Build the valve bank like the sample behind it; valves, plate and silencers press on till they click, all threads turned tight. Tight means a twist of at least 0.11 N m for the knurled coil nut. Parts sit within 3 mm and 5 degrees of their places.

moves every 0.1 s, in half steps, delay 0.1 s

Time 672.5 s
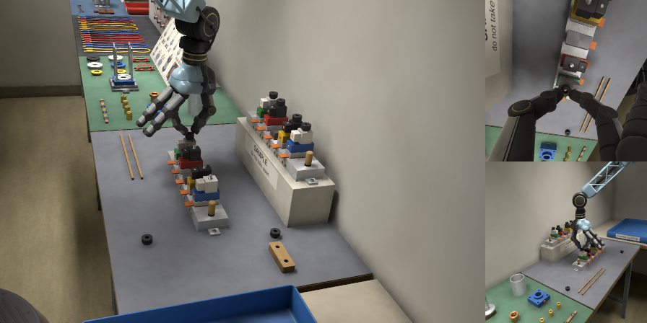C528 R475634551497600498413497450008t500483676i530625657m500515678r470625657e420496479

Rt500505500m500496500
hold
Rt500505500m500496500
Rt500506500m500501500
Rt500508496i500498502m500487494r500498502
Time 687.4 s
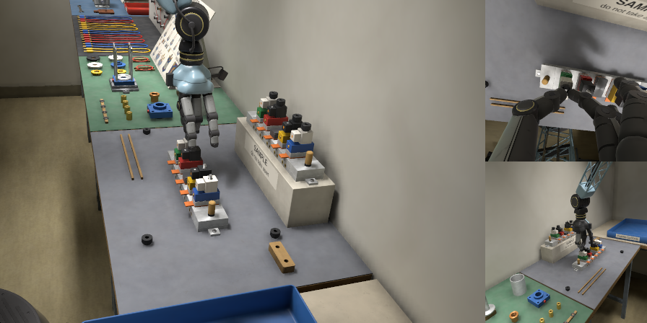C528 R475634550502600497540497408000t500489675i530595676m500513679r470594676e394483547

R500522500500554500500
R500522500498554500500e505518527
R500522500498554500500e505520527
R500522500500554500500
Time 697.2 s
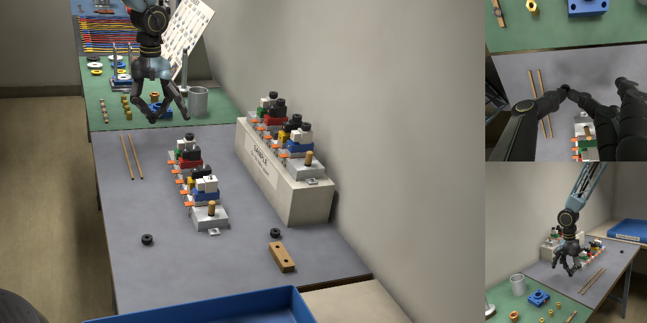C528 R445643593503600500596497529000t500489675i530597676m500512678r470599675e389481551

R535466444500410502500
R533470448500410502500
R533472448500412500500
R533474446500412500500
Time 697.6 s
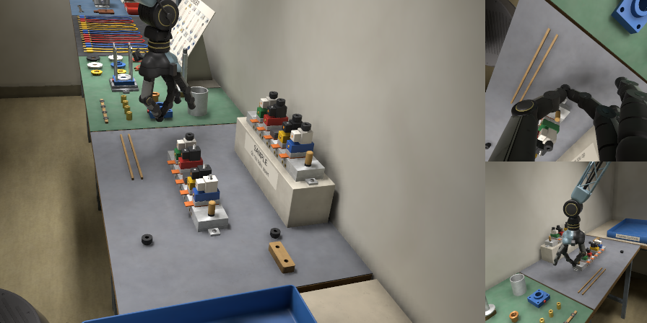C528 R452636582502600502558497581000t500489675i530597676m500512678r470599675e396478533

R533476448500412500500
R535476448500412500500
R535478448498412500500
R533480446498410502500
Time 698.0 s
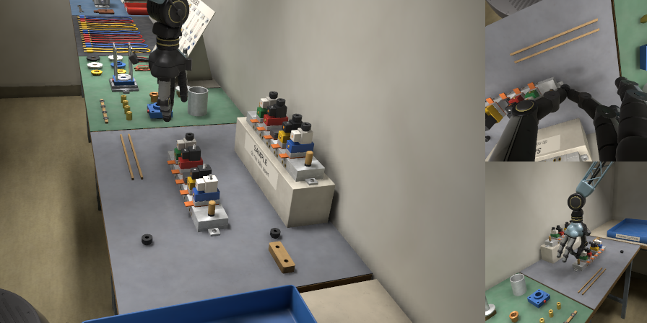C528 R458631571500600503498497600000t500489675i530597676m500512678r470599675e400477517

R533482446500410502500
R535482446500412500500
R533484448500412500500
R530486449500412500500
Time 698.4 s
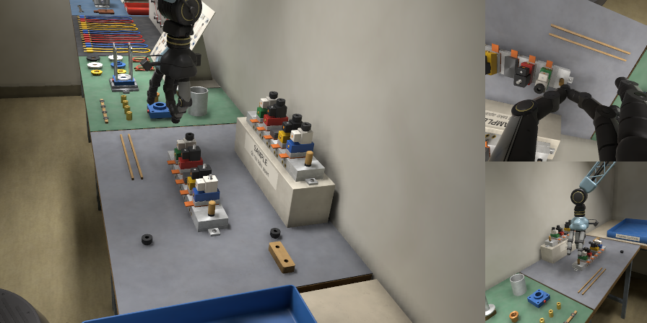C528 R466627560498600502439498579000t500489675i530597676m500512678r470599675e404479502

R533488448500412500500e519520428
R533490446500412500500e519524430
R533494448500412500500e518526434
R532496450500414500500e518526438
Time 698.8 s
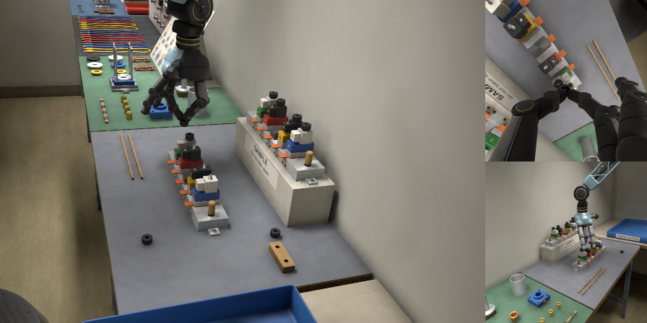C528 R472624549498600500404498527000t500489675i530597676m500512678r470599675e408483488

R530504453498420500500e519528444
R525512461498432500500
R517520474500452500500
R510522483500472500500
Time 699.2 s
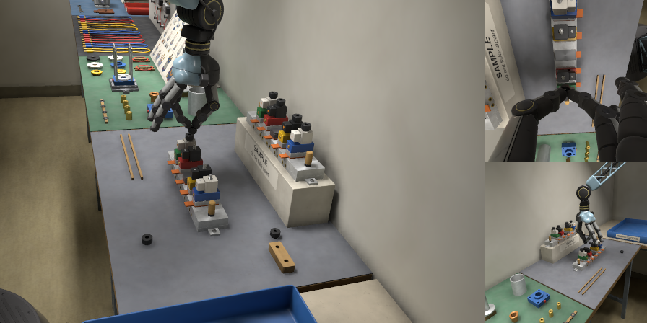C528 R478625540498600498405497470000t500489675i530597676m500512678r470599675e412488476

R503516492500488498500
R500506498
hold
hold
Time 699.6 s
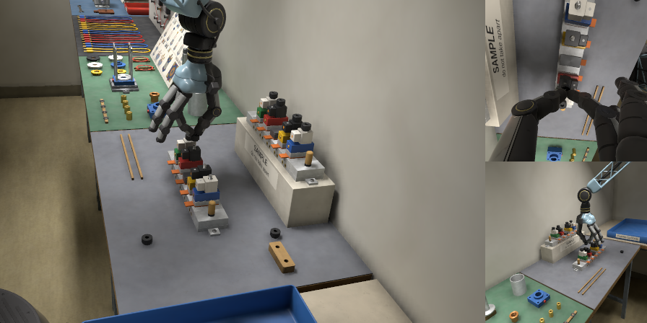C528 R480628538498600498409498458000t500489675i530597676m500512678r470599675e414491473

R500506502500500500500
R500508504
R500510504
R502510502
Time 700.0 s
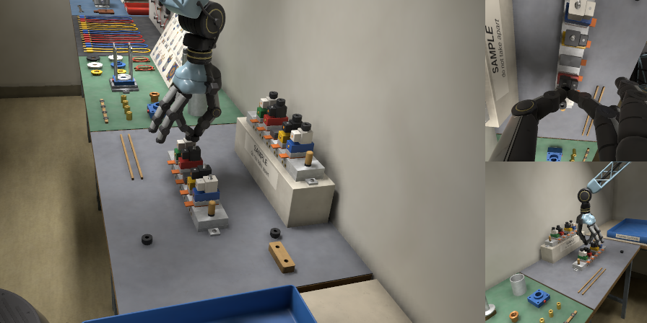C528 R480629538498600498409498458000t500489675i530597676m500512678r470599675e414491474

R500512500
R500512500
R500510500
R500510500
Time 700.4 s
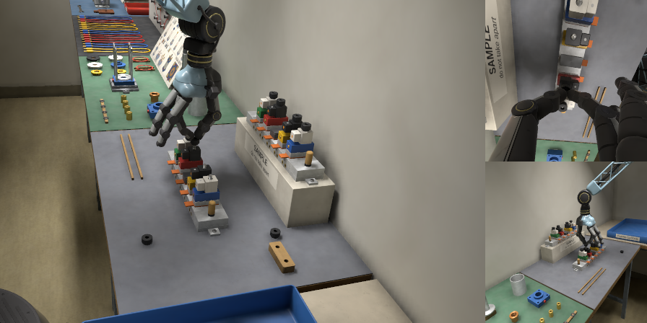C528 R480631538498600498409498458000t500489675i530597676m500512678r470599675e415492474

hold
hold
R500496500
R500488500
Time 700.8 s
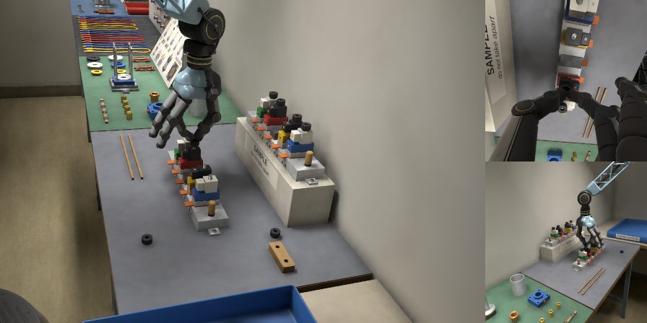C528 R480632538498600498409498458000t500489675i530597676m500512678r470599675e416493474

R498482500502498500500
R498480500
hold
R500494500
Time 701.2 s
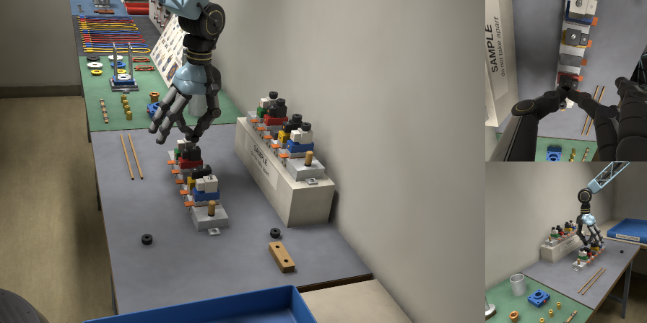C528 R480629538498600499410498457000t500489675i530597676m500512678r470599675e414492473

hold
hold
R500506498
R500512498
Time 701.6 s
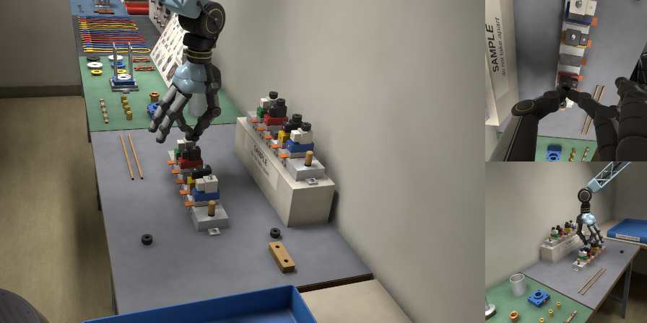C528 R479628538498600499410498457000t500489675i530597676m500512678r470599675e414491473

R500514498
R500512500
R500512500
R498512500
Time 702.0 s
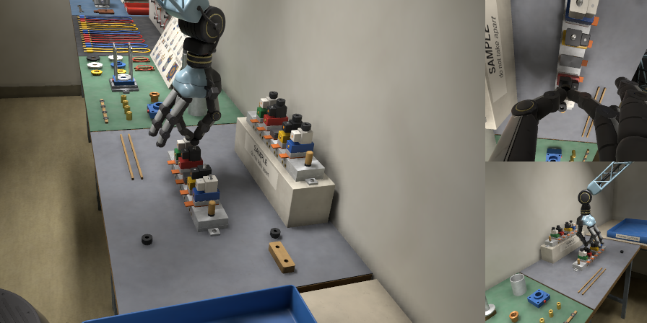C528 R480631538498600499410498457000t500489675i530597676m500512678r470599675e415492473

R498508500
hold
hold
hold
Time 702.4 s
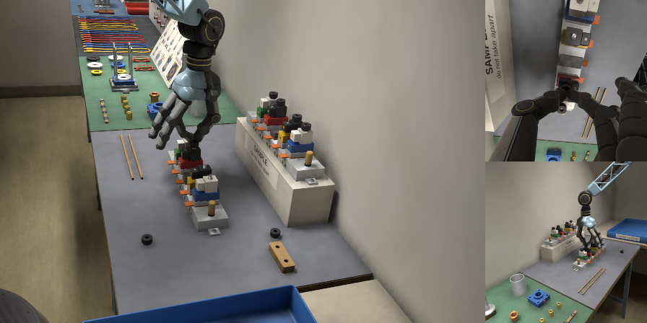C528 R479633538498600499410498457000t500489675i530597676m500512678r470599675e416493473

R502510500t500520490m500470483r500499500
R502520500500508500500t500521489i500499500m500467481
R502518502500542500500t500522488m500466480r500498500
R500516500500580500500i500499500r500497501
R500516500502600500500i500499500
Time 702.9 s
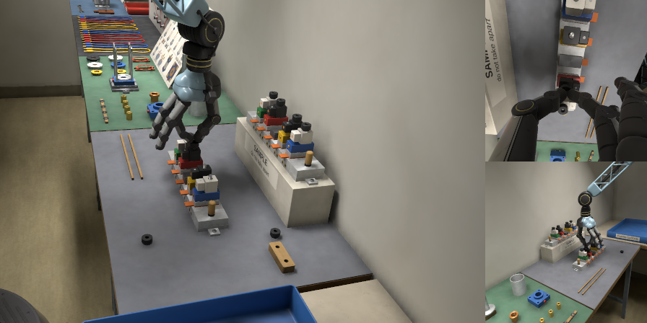C528 R480633538498600500405498468000t500489675i530596676m500512678r470597675e416493475

R500516500502604500500
R500516502502606502500
R500516502502606502500
R500516502502608502500
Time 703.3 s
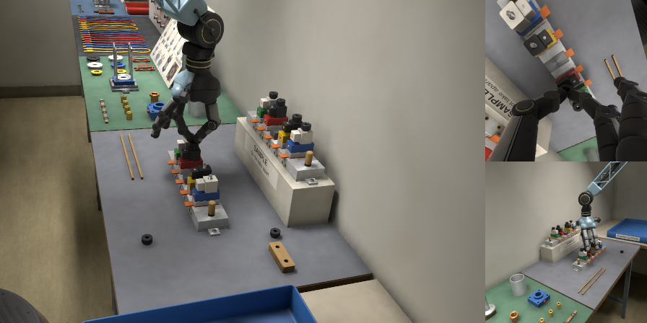C528 R480633538499600502408498539000t500489675i530595676m500512678r470595676e413487484

R500516504502608500500
R500516504502608500500
R500516504502608500500
R500516504504610502500
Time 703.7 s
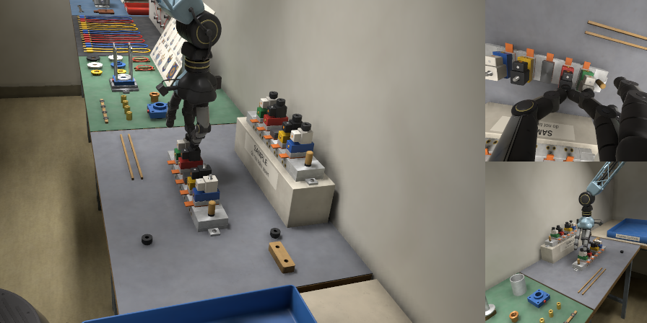C528 R480633538501600503460497592000t500489675i530595676m500512678r470595676e409483494

R501516504504610502500
R501516506502608500500
R501516506502608500500
R501516506504608500500e494500550
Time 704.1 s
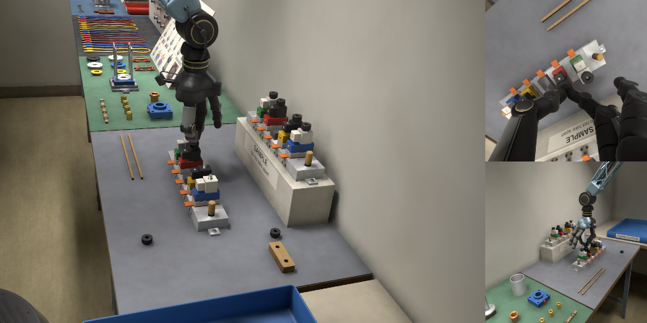C528 R480633538503600503536496593000t500489675i530595676m500512678r470595676e406480505

R501516504504608500500e494502550
R503516504502608498500e493504556
R503516504502610498500e493506560
R503518504504610499500e494508562
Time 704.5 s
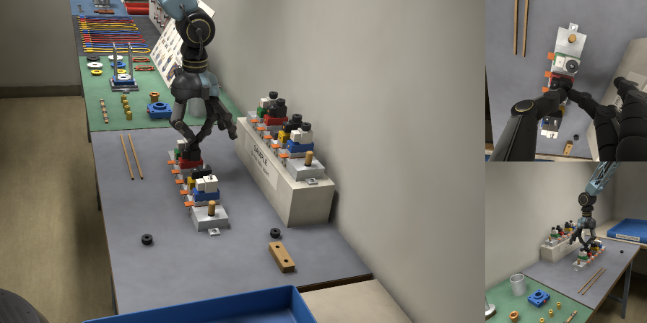C528 R480633538504600501591496542000t500489675i530595676m500512678r470595676e403479516

R503518504504608499500e494510562
R503518504502608498500e494512562
R504518502502608498500
R504518502502608498500
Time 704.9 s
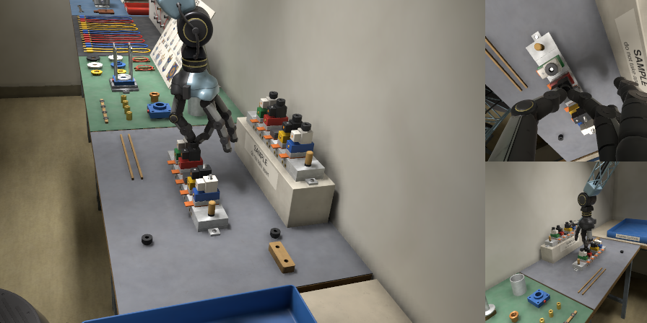C528 R480634538504600499594496466000t500489675i530595676m500512678r470595676e400479528

R504518502502610500500
R504518502500610500500
R504518502500608500500
R504518500500608498500
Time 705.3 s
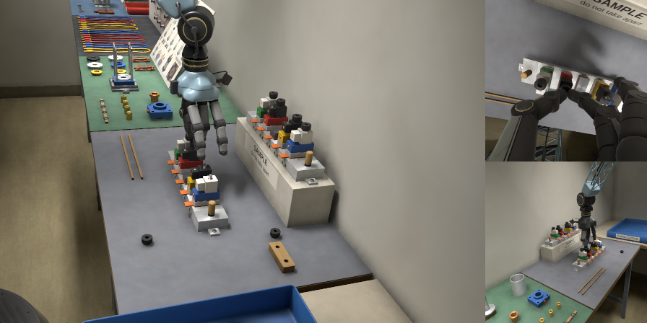C528 R480634537502600498543497410000t500489675i530595676m500512678r470595676e398482540

R502518500502608498500
R502518500502610500500
R502518500502610500500
R502518500500608500500
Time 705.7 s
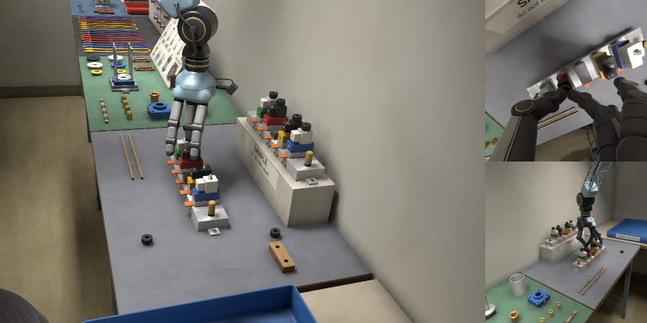C528 R480634537501600498468498405000t500489675i530595676m500512678r470595676e396486550

R500518500500606500500
R500518500502606502500
R500518500502604502500
R500518500500604502500
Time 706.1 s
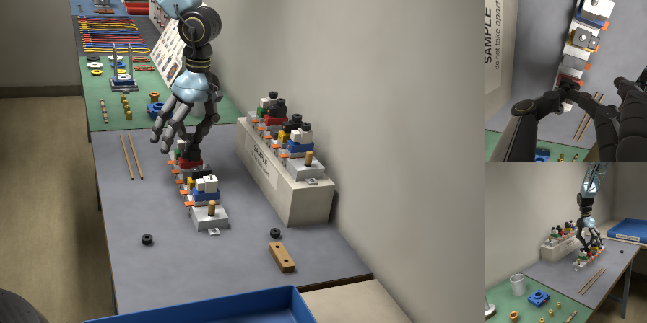C528 R480634537499600499412499453000t500489675i530595676m500512678r470595676e395491560

R498518502500586500500
R498518500500548500500
hold
hold
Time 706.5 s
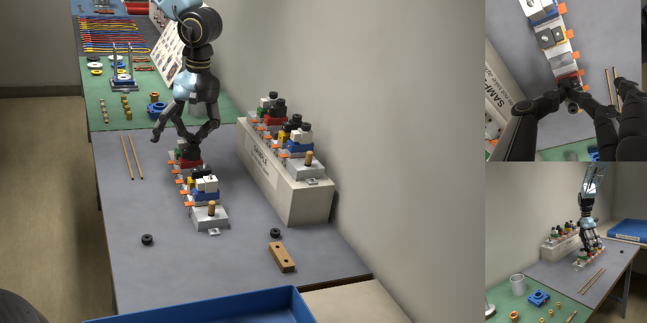C528 R479634538499600501400499509000t500489675i530595676m500512678r470595676e393496567

R500508500
R500500500500498500500t500516492i500506497m500473485r500506497
R500496500500492500500t500505497i500517491m500488494r500519489
R500492500500480500500t500496501i500522487m500501500r500522487
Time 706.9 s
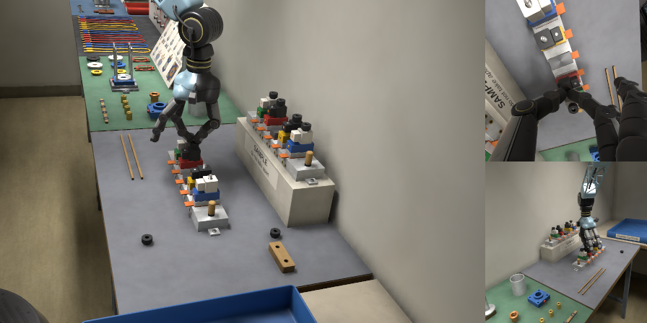C528 R480634538498600501400498509000t500489675i530596675m500512678r470596676e393496567

R500492500500448500500t500494501i500519487m500503500r500516489
R500494500498418500500t500494501i500515489m500504501r500513490
R500500498498402500500t500496501m500503501
R502502500498398500500t500499500
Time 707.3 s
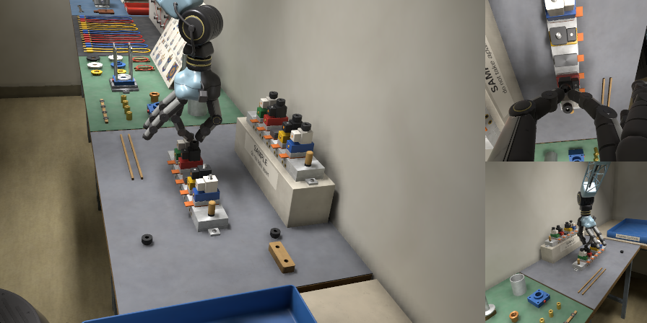C528 R479632537498600500403498475006t500484676i530620661m500514678r470619661e393492563

R500500500498398500500
R500500500498396498500r500501499
R500500500498394498500
R500500498498394500500
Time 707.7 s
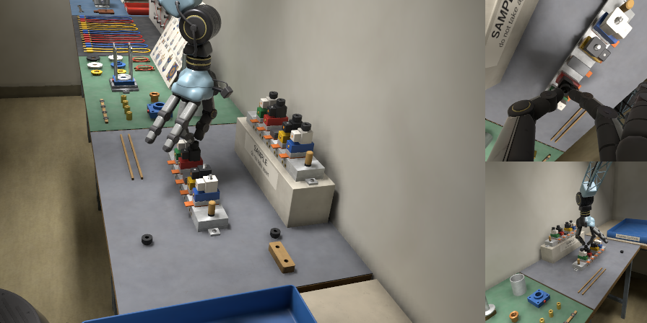C528 R480633538500600497446498416008t500483676i530625657m500515678r470624657e395487554

R502500500498396500500
R502500500500396500500
R500498500500394500500
R500498500498394500500
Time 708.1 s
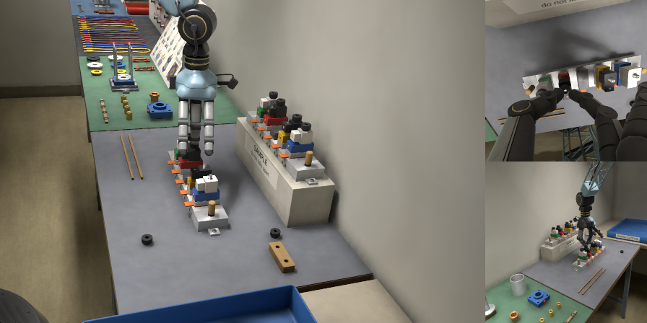C528 R480633538502600497519496402008t500483676i530625657m500515678r470625657e396483544

R502500500498394498500
R500502500498396500500
R500500500498398500500
R500498502500400500500
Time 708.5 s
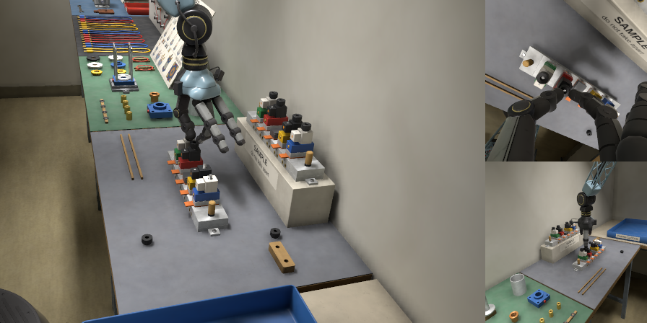C528 R480633538505600498582495442008t500483676i530625657m500515678r470625657e398480533

R500500502500400500500
R500500498498400500500
R500500500498398500500
R500500502500398500500
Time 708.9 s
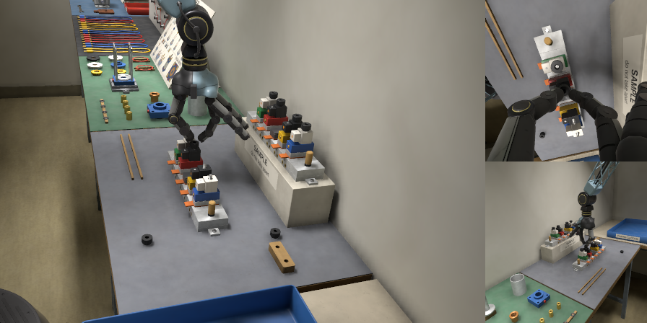C528 R480633538505600501599495512008t500483676i530625657m500515678r470625657e401478522

R500500500500398500500
R500500500498398500500
R498500502498396500500
R498500500498394500500
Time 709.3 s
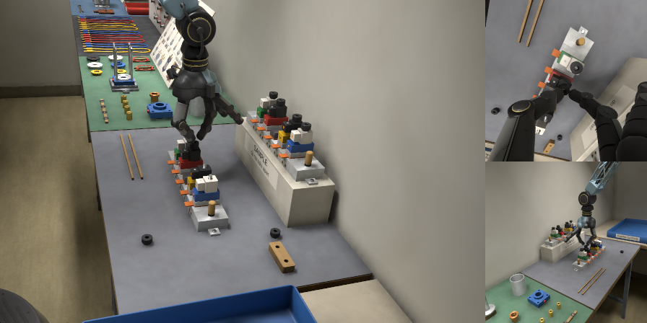C528 R480633538504600503565495576008t500483676i530625657m500515678r470625657e404479511

R500502498500394500500e518512436
R500500500500394500500
R500500500498396500500
R498500500498396500500
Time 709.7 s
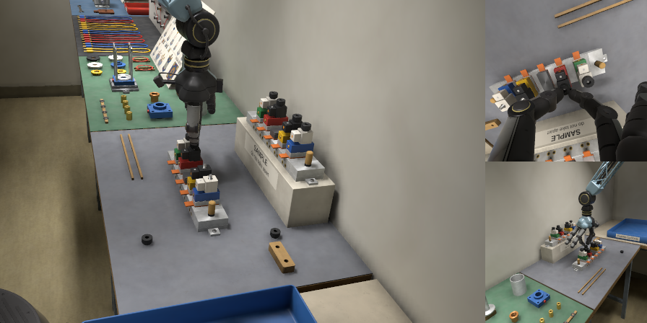C528 R480633538502600504494496600008t500483676i530625657m500515678r470625657e407481499

R498502500498394500500
R500500498498394500500
R500500500500394500500
R498500500500394500500
